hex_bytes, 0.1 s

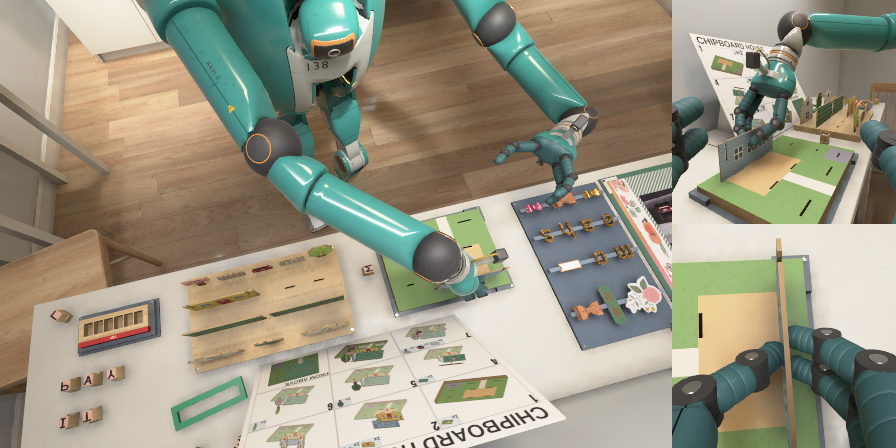R 251 658 135, 53 85 5, 21 -8 -98, 0, tips 0 -7 145, 12 8 146, -12 7 146. L 357 575 315, -71 -18 -68, -70 4 71, 105, tips 0 61 146, 12 -61 146, -12 -60 146. Base. Camera 1524, -3 93 36, 100 3 0

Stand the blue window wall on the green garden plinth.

800800800800800800FFB8008008008008008008008008008008008008008008002AC800800800800800800800800800800800800
